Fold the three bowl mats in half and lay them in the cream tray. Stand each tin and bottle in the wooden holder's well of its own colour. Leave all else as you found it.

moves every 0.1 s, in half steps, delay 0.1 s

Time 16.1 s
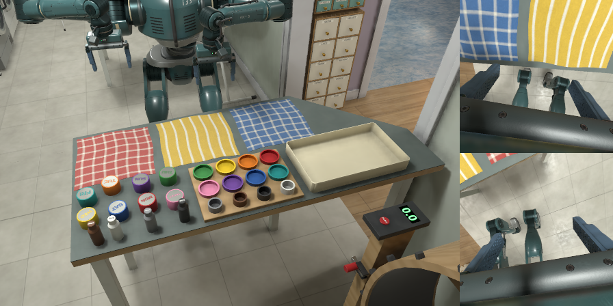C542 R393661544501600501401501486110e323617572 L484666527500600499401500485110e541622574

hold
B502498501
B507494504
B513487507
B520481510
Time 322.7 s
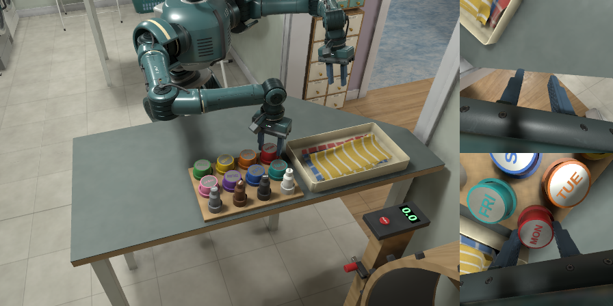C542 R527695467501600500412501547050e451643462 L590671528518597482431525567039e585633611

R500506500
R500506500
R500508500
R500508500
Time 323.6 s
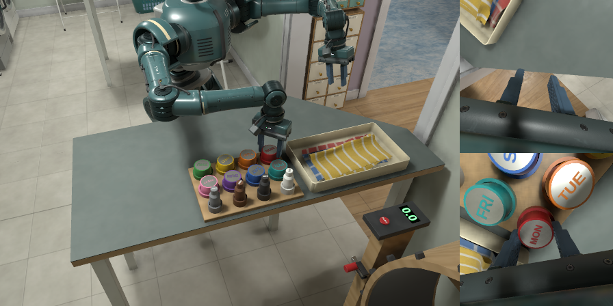C542 R527697467501600500412501547050e451643462 L590671528518597482431525567039e585633611

hold
R500500500500500500510
R500500500500500500508
hold
hold
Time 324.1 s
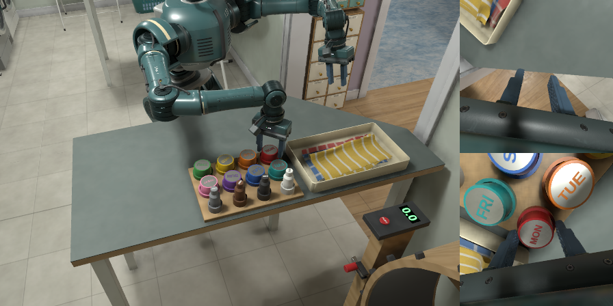C542 R527697467501600500412501547058e451643462 L590671528518597482431525567039e585633611

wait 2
R500488500
R500474500
R500458503
R499446504500500500503
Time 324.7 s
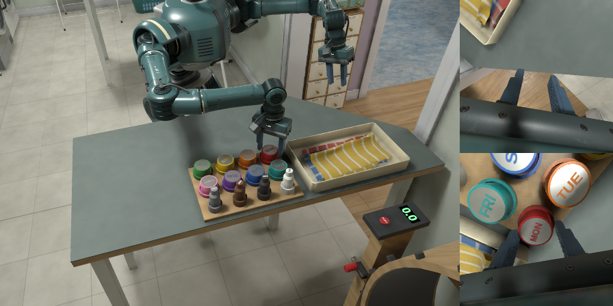C542 R527693467501600500412500547058e452641462 L590671528518597482431525567039e585633611

R495440514
R488438524500500500510
R474444533500494500500
R460454536500490500511
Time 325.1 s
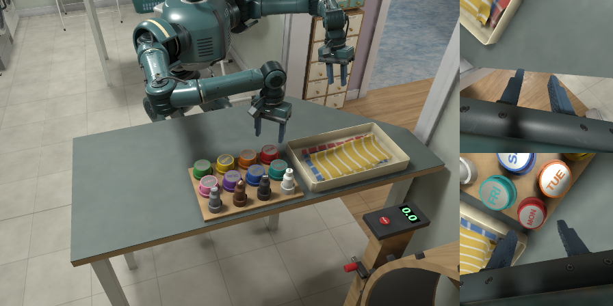C542 R525679471501600500411501546070e450636462 L590671528518597482431525567039e585633611

R444462541500486500500
R436468544501484501509
R436476544501484501500
R440480543501484501505
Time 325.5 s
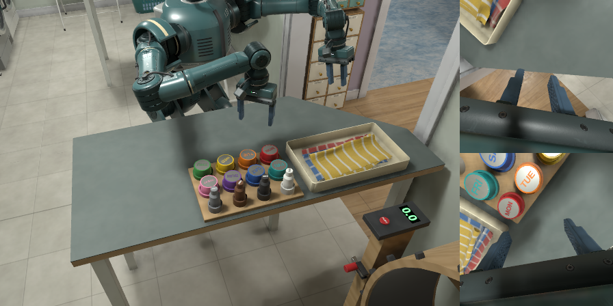C542 R512671481501600500407501536088e440633460 L590671528518597482431525567039e585633611

R439484541500486503500
R439486541500486500506
R439488541500486500500e458490501
R437490540501488501505
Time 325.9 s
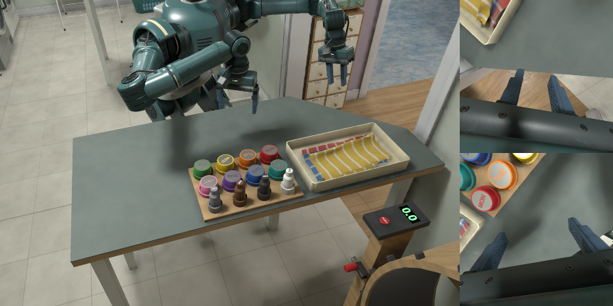C542 R500668489501600500404501526099e433633460 L590671528518597482431525567039e585633611

R437492540501488501500
R436492538501488501504
R440494537501488501500
R448498531501490501500
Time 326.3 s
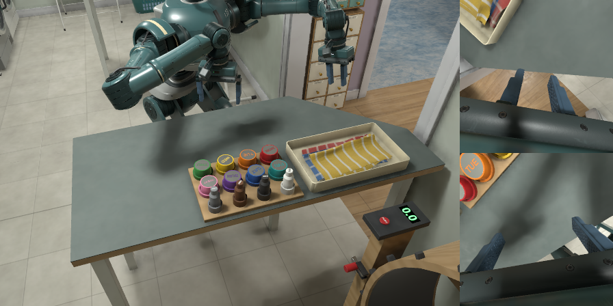C542 R484666499501600500401501516108e421631461 L590671528518597482431525567039e585634611

R461498524501492501500
R472500515
R486500509500498500500
hold
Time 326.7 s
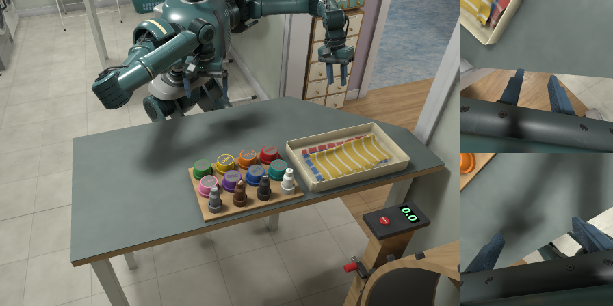C542 R476666503500600500401500511108e417632461 L590671528518597482431525567039e585634611

R500500500
hold
L500500500500500500540
L500500500500500500540
L500500500500500500540
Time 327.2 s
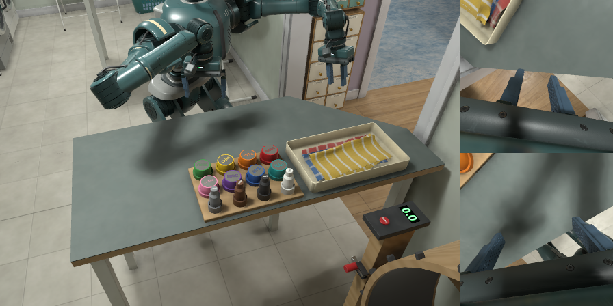C542 R476666503500600500401500511108e417632462 L590671528518597482431525567045e585634611

L500500500500500500540
L500500500500500500540
L500500500500500500540
L500500500500500500534
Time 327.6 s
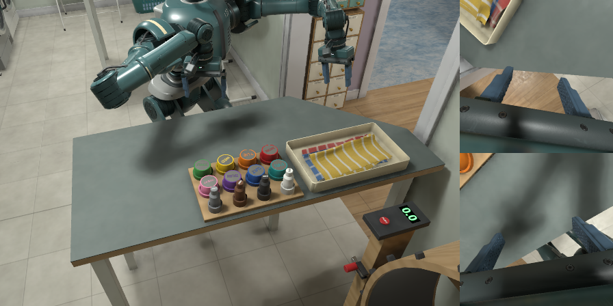C542 R476666503500600500401500511108e417632462 L590671528518597482431525567081e585634611

hold
hold
hold
hold
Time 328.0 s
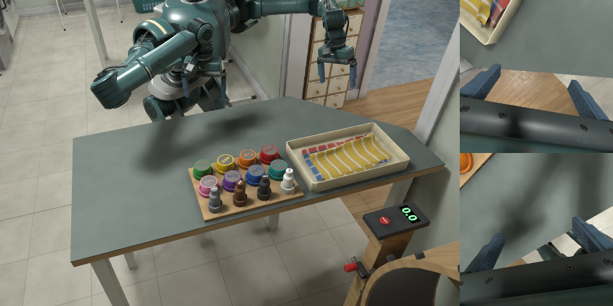C542 R476666503500600500401500511108e417632462 L590671528518597482431525567110e585634611

hold
hold
hold
hold
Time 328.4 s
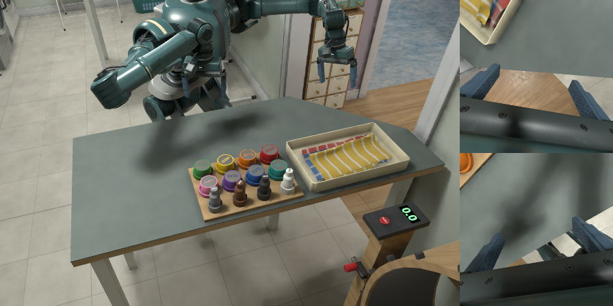C542 R476666503500600500401500511108e417632461 L590671528518597482431525567110e585634611

hold
hold
hold
hold
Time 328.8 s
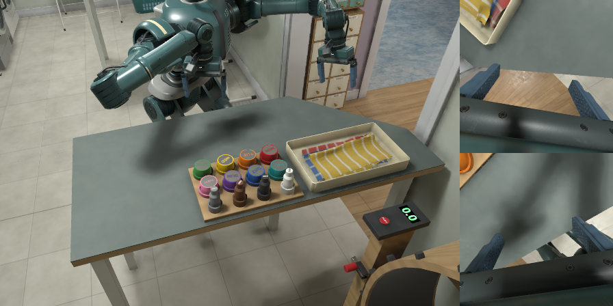C542 R476666503500600500401500511108e417632461 L590671528518597482431525567110e585634611

done
